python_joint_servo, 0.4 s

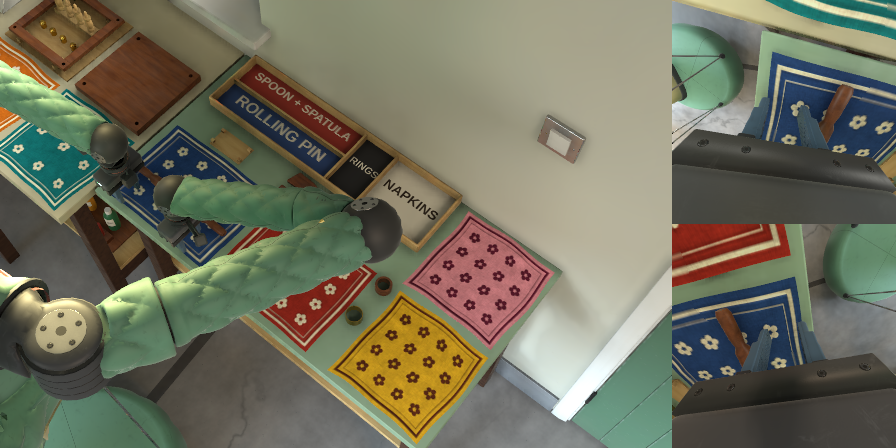R joints 84 41 -122 127 63 -65 18, 519 -127 27, 0 0 -100, -96 26 -1, 39. L joints 79 36 -112 119 67 -70 -17, 572 72 26, 0 0 -100, 96 -26 0, 40. Torso joints 735. Base. Camera -161 -813 1809, 43 19 -88, 42 -91 0
right.servo_j([1.475, 0.716, -2.121, 2.208, 1.100, -1.141, 0.316])
right.gripper.move(0.039)
left.servo_j([1.376, 0.636, -1.953, 2.075, 1.162, -1.227, -0.295])
left.gripper.move(0.040)
torso.move(0.735)
base.move(0.000, 0.000, 0.000)

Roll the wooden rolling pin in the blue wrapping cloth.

right.servo_j([1.466, 0.714, -2.122, 2.204, 1.090, -1.138, 0.319])
left.servo_j([1.371, 0.635, -1.956, 2.070, 1.156, -1.223, -0.296])
